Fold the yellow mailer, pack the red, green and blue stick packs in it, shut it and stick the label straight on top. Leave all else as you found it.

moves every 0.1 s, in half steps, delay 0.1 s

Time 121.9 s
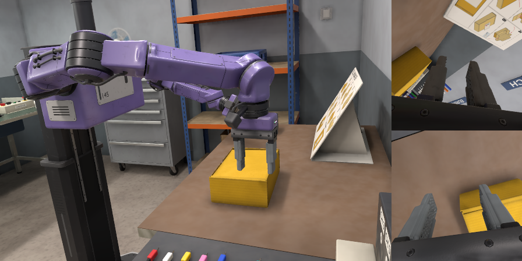C515 R528575426500600500411500546062e447503419 L551577562567523429549415518030e448543647

L520506555523474469500
L519506558526474473500
L517508558528474475500
L515506558530474476500e487492504
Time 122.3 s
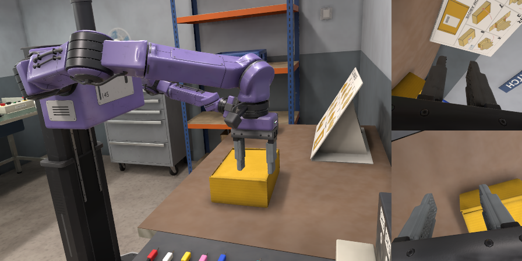C515 R528575427500600500411500546062e447503419 L554578572580520444532406511030e442546646

L512506557531474478500e498476511
L512506553531476480500e511462516
L508504545525480483500e519458517
L506504535520484488500
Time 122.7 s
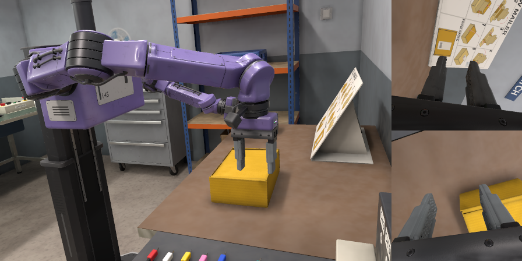C515 R528575427500600500411500546062e447503419 L556579581589519459519402498030e442541648

L504502522511490492500
hold
hold
hold
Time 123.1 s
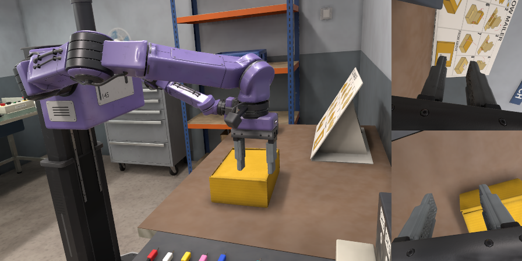C515 R528575427500600500411500546062e447503419 L557580584591517463516401494030e443539649

hold
hold
hold
L500500498
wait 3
B499500499
B491500495
B476500488
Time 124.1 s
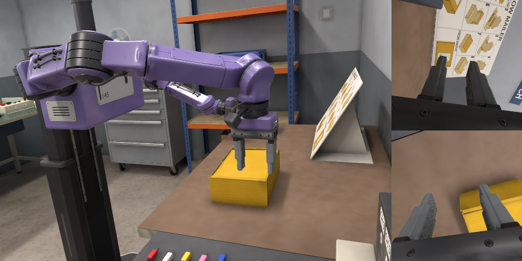C515 R528575426500600500411499546062e446503419 L557580583591517463516402494030e443539649

B459501480
B448501474
R490492500 L490494502 B444501472
B449501475
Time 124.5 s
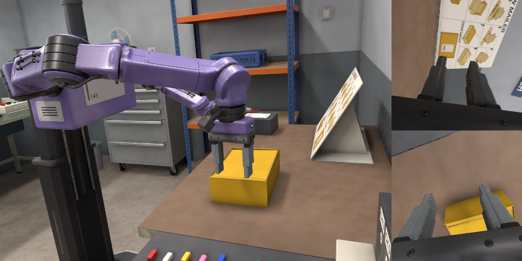C515 R507575426500600500414499551062e422503424 L544580581589517458516401493030e433539654

B461501480
R508504499 L506504499 B478500489
hold
hold
